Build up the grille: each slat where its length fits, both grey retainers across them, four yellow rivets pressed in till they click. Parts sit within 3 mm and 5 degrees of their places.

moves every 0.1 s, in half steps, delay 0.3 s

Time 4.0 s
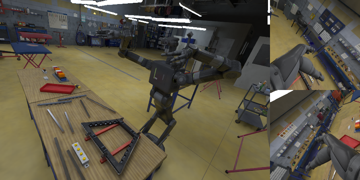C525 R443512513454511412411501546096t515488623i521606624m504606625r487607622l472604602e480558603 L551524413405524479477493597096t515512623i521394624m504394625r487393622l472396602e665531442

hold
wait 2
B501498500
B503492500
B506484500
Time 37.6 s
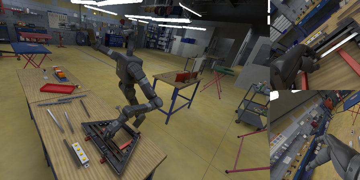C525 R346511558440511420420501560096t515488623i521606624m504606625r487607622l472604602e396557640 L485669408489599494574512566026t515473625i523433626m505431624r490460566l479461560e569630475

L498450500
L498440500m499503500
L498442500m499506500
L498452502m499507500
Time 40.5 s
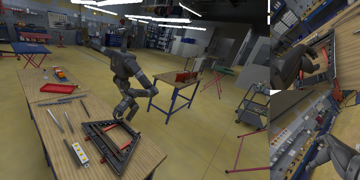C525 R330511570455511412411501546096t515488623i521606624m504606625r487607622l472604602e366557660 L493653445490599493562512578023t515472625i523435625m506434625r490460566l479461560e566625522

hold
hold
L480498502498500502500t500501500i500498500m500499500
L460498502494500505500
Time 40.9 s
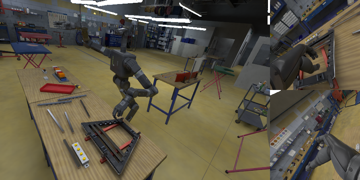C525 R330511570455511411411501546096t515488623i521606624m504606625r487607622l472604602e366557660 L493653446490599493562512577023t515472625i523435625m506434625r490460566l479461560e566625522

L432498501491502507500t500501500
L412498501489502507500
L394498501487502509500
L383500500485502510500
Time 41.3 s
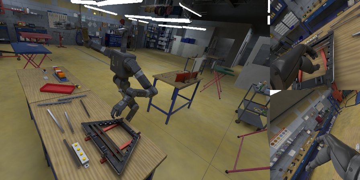C525 R330511571455511412411501546096t515488623i521606624m504606625r487607622l472604602e366557660 L488653446488599490562515577025t515473624i524433625m506433625r490460566l479461560e564626521

L377502500485504510500
L375500500487504509500
L373500501491504509500
L375500498493502507500
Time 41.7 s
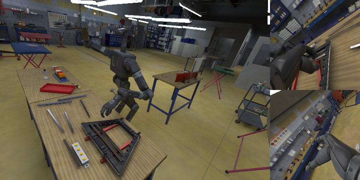C525 R330511570455511412411501546096t515488623i521606624m504606625r487607622l472604602e366557660 L467653445482597482562526574025t515473625i524433625m506433625r490460566l479461560e555632516

L377502498494502503500
L377502498496504500500
L375504498500504500500
L375504498504504498500
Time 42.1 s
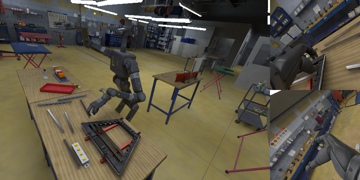C525 R329511570455511412411501546096t515488623i521606624m504606625r487607622l472604602e366557660 L442654445477594476562533571025t515473625i524433625m506433625r490460566l479461560e537640509

L377506498506504495500
L377506498507504491500
L377508498509502491500
L377510498509502489500
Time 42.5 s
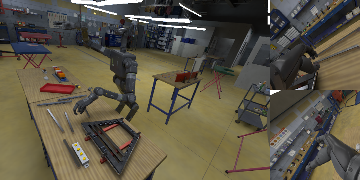C525 R329512570455511412411501546096t515488623i521606624m504606625r487607622l472604602e366557660 L417655444478595478564531570025t515473625i524433625m506433625r490460566l479461560e513643505

L383514498511502489500
L391518497511502489500
L409524497511502489500
L430530499509502491500
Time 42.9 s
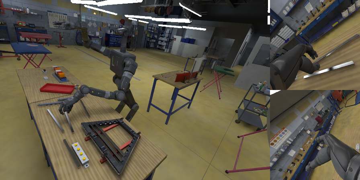C525 R329512570455512412411501546096t515488623i521606624m504606625r487607622l472604602e366557660 L392657444484597484568522570025t515473625i524433625m506433625r490460566l479461560e488638502

L462534498
L486532499
L500522500
hold
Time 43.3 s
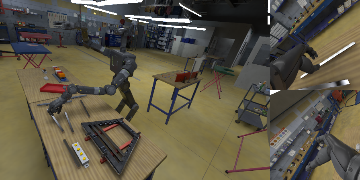C525 R329512571455511412411501546096t515488623i521606624m504606625r487607622l472604602e366557660 L375663444492599491570512570025t515473625i524433625m506433625r490460566l479461560e467626502

L504500500
hold
hold
hold
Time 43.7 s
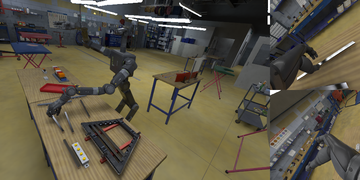C525 R329511571455511411411501546096t515488623i521606624m504606625r487607622l472604602e366557660 L374666444491599491570512570025t515473625i524433625m506433625r490460566l479461560e464625503

hold
L506498501
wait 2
L502496500
hold
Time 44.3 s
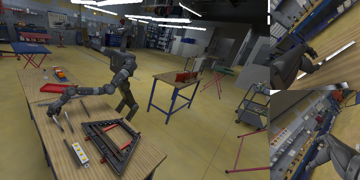C525 R329512571455511411411501546096t515488623i521606624m504606625r487607622l472604602e366557660 L374666443491599491570512570025t515473625i524433625m506433625r490460566l479461560e464625502

hold
L502510500
L502526500500502500500
L500540502
L502542502
L502536502
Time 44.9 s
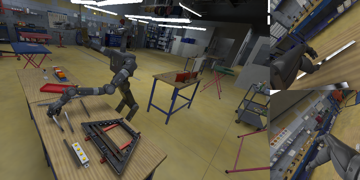C525 R329512571455511411411501546096t515488623i521606624m504606625r487607622l472604602e366557660 L374668443491599491570512570025t515473625i524433625m506433625r490460566l479461560e464625503

L504524500
L502510500
hold
hold
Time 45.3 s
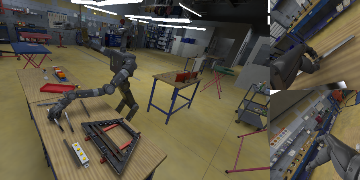C525 R329512571455511411411501546096t515488623i521606624m504606625r487607622l472604602e366557660 L374676443491599492571512570025t515473625i524433625m506433625r490460566l479461560e464626504

hold
Lt500495500i498502500m499503500
Lt500496500i499502500
Lt500496500i499502500m499503500
Lt500495500i500502500m499503500
Lt501495500i500502500m499504499
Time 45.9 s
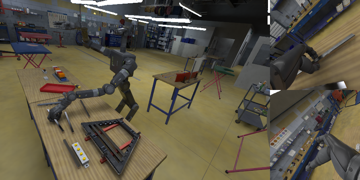C525 R329512571455511411411501546096t515488623i521606624m504606625r487607622l472604602e366557660 L374677443491599491571512570024t515472625i523433625m506434625r490460566l479461560e463626504

Lt501494500i500502500m499504499
Lt501494499i500502500m499504499
Lt500492499i500502500m499504499
Lt500490498i499502500
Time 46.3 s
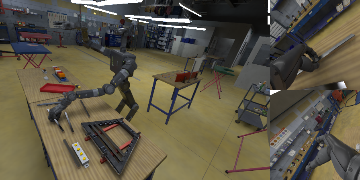C525 R329512571455511411411501546096t515488623i521606624m504606625r487607622l472604602e366557660 L374677443491599491571512570015t515466625i522436625m505438625r490460566l479461560e463626504

Lm500505498
Lt500490497
Lt499490497
hold
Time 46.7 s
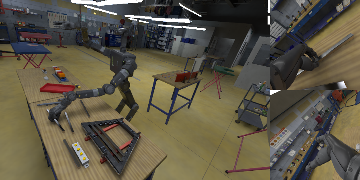C525 R329512571455511411411501546096t515488623i521606624m504606625r487607622l472604602e366557660 L374677443491599491571512570011t515464625i522436626m503438626r490460566l479461560e463626504

L502490500
L502474502
L506448499
L514422495498500502500
L535412484496500504500
L562418472493502507500
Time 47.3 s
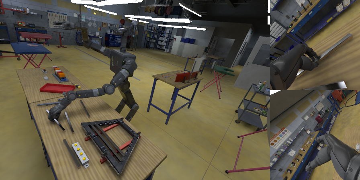C525 R329512571455511411411501546096t515488623i521606624m504606625r487607622l472604602e366557660 L374675443491599491571512570011t514463625i521436626m503438626r490460566l479461560e464626504

L588436459491502509500
L604454449489502511500
L611472447489502513500
L611484449489502513500
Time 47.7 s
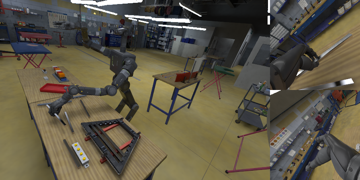C525 R329512571455511411411501546096t515488623i521606624m504606625r487607622l472604602e366557660 L380660441489599489570516569011t514463625i521436626m503438626r490460566l479461560e471628500

L612492453491502511500
L614496456491504509500
L617498460493504507500
L619498462
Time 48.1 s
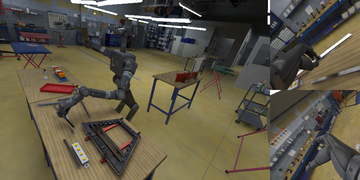C525 R329511570455511411411501545096t515488623i521606624m504606625r487607622l472604602e366557660 L400653430480596481569527567011t514463625i521436626m503438626r490460566l479461560e491633496

L619498466498502502500
L618498472500502500500
L620498476502502498500
L619496480504502496500
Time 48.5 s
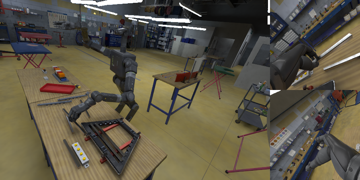C525 R329512570455511411411501545096t515488623i521606624m504606625r487607622l472604602e366557660 L423653421475594477569534564011t514463625i521436626m503438626r490460566l479461560e512634494

L619496484507502493500
L619496488509502491500
L622498490509502489500
L620500494511504487500
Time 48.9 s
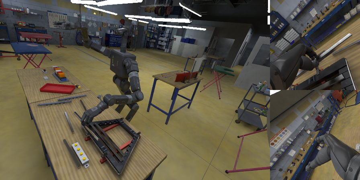C525 R329512570455511411411501545096t515488623i521606624m504606625r487607622l472604602e366557660 L446653416476595478571532563011t514463625i521436626m503438626r490460566l479461560e531629494

L616504496511504487500
L606508497511502487500
L588520499509500487500
L566528501507500489500
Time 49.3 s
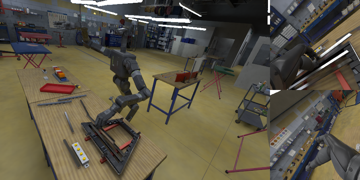C525 R330511570455511411411501545096t515488623i521606624m504606625r487607622l472604602e366557660 L471653414482597485574524563011t514463625i521436626m503438626r490460566l479461560e546621495

L540534502505502493500
L516530502
L502520502
hold
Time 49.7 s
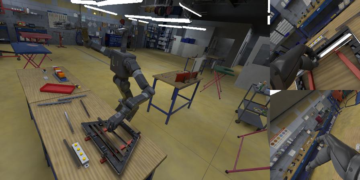C525 R330511570455511411411501546096t515488623i521606624m504606625r487607622l472604602e366557660 L489657413490599491576514564011t514463625i521436626m503438626r490460566l479461560e553618498

hold
hold
hold
hold
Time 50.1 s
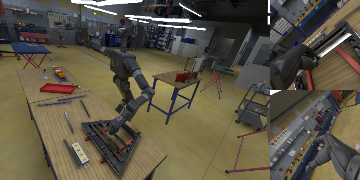C525 R330511570455511411411501546096t515488623i521606624m504606625r487607622l472604602e366557660 L491662413491599492577512563011t514463625i521436626m503438626r490460566l479461560e552619498

L496498502
hold
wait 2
L500504504502502502500
L500512504
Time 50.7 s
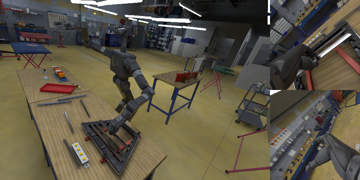C525 R330511570455511412411501546096t515488623i521606624m504606625r487607622l472604602e366557660 L491662413491599492576512563011t514463625i521436626m503438626r490460566l479461560e552619498

L500518504502502502500
L500518504502502502500
L500516502
L500514502
L498512502
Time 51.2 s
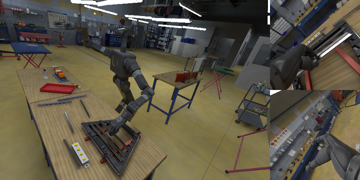C525 R330511570455511411411501546096t515488623i521606624m504606625r487607622l472604602e366557660 L491664414490599494577512563011t514463625i521436626m503438626r490460566l479461560e551620498

L500510502
L500506502
hold
hold
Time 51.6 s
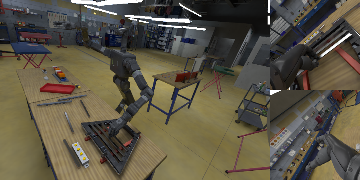C525 R330511570455511411411501546096t515488623i521606624m504606625r487607622l472604602e366557660 L491668414489599495577512562011t514463625i521436626m503438626r490460566l479461560e550622499

hold
Lt499497499i500501500m500503499
Lt499500500i500501500m500501500
Lt500501500i500499500m500499500
Lt500501500i500498500m500498500
Lt500502500i500497500m500497500
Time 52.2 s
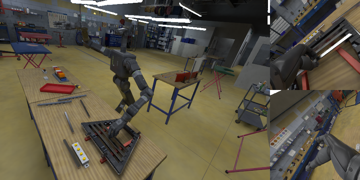C525 R330511570455511412411501546096t515488623i521606624m504606625r487607622l472604602e366557660 L491669414489599495577512562011t514463625i521436626m503438626r490460566l479461560e550622499

Lt500502500i500497500m500497500
Lt500507500i501497500m501496500
Lt501506499i501499499m502498499
Li502502499m502500499
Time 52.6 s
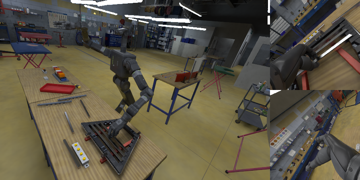C525 R330511570455511411411501546096t515488623i521606624m504606625r487607622l472604602e366557660 L491669414489599495577512562015t514465625i521434626m503436626r490460566l479461560e550622499

Lm502501500
L498488502i501502500
L498474502
L493452509498500500500
